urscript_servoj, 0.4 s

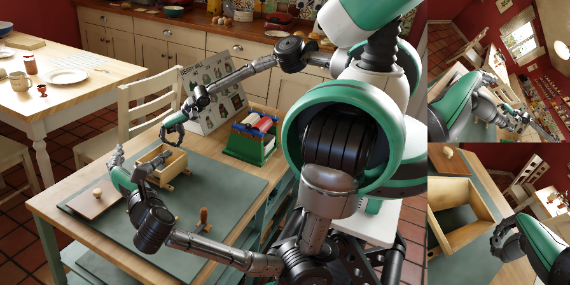R joints 90 25 -121 65 88 -24 20, 629 -107 71, 0 -1 -100, 88 48 0, 22, tips 15 28 124, 24 65 125, 6 64 125, -10 42 56, -22 41 51. L joints -2 0 42 125 86 -77 39, 410 279 322, 31 -95 8, -95 -30 12, 96, tips 15 12 123, 21 -106 124, 4 -106 125, -13 -107 122, -28 -104 102. Torso joints 316. Base. Camera -33 735 738, 42 -74 -52, -85 -52 5
servoj([1.5733, 0.4361, -2.1124, 1.1379, 1.5393, -0.4147, 0.3427]) # right
rq_move(196) # right
set_thumb([0.015, 0.028, 0.124]) # right
set_index([0.024, 0.065, 0.125]) # right
set_middle([0.006, 0.064, 0.125]) # right
set_ring([-0.010, 0.042, 0.056]) # right
set_little([-0.022, 0.041, 0.051]) # right
servoj([-0.0413, -0.0041, 0.7260, 2.1770, 1.4956, -1.3413, 0.6858]) # left
rq_move(0) # left
set_thumb([0.015, 0.012, 0.123]) # left
set_index([0.021, -0.106, 0.124]) # left
set_middle([0.004, -0.106, 0.125]) # left
set_ring([-0.013, -0.107, 0.122]) # left
set_little([-0.028, -0.104, 0.102]) # left
set_torso([0.316])
set_base([0.000, 0.000, 0.0000])

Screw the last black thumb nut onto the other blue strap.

servoj([1.5573, 0.5920, -1.9796, 1.2057, 1.7405, -0.4967, -0.0881]) # right
rq_move(235) # right
set_thumb([0.016, 0.044, 0.119]) # right
set_index([0.023, 0.056, 0.123]) # right
set_middle([0.006, 0.056, 0.122]) # right
set_ring([-0.011, 0.042, 0.057]) # right
set_little([-0.021, 0.041, 0.051]) # right
servoj([-0.0418, -0.0047, 0.7254, 2.1786, 1.4949, -1.3410, 0.6862]) # left
